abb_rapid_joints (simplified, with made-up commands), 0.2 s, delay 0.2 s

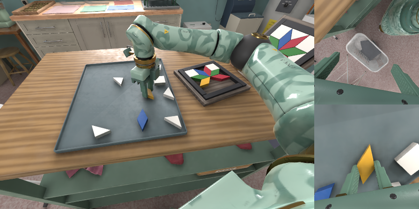R joints 96 38 -82 97 -133 119 -16, 520 -187 958, 0 -1 -100, 56 -83 1, 32. L joints 155 81 -115 139 164 -129 -149, 300 317 1082, 1 0 -100, -97 -26 -1, 110. Torso joints 277. Base. Head -28 48. Camera 161 -37 1310, 59 -32 -74, -47 -88 0
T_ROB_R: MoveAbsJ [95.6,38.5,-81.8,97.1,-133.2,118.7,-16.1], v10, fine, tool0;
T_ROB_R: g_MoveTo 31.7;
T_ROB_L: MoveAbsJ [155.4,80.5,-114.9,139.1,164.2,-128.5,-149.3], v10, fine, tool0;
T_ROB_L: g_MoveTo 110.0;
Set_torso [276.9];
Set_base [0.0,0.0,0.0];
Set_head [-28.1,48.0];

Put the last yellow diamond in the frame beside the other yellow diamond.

T_ROB_R: MoveAbsJ [95.9,38.3,-81.5,96.8,-133.4,119.6,-16.7], v10, fine, tool0;
T_ROB_R: g_MoveTo 21.7;
